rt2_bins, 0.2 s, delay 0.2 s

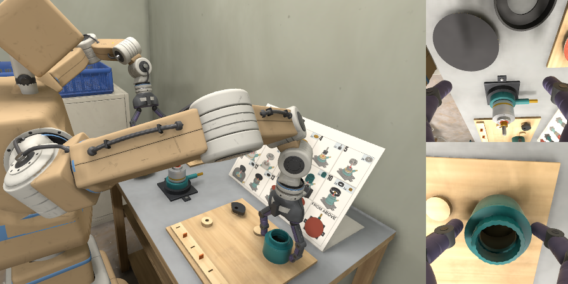R 469 -416 41, 0 0 -100, -1 -100 0, 77, tips 0 -47 146, 0 47 146. L 381 154 137, 0 -34 -94, 100 -1 0, 106, tips 0 61 146, 0 -61 147. Base. Camera 39 -721 524, 53 74 -41, 83 -56 5

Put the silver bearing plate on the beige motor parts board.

0 127 134 154 128 128 128 122 128 130 128 128 125 128 128 128 128 128 128 128 41 128 128 128 128 128 128 128 128 128
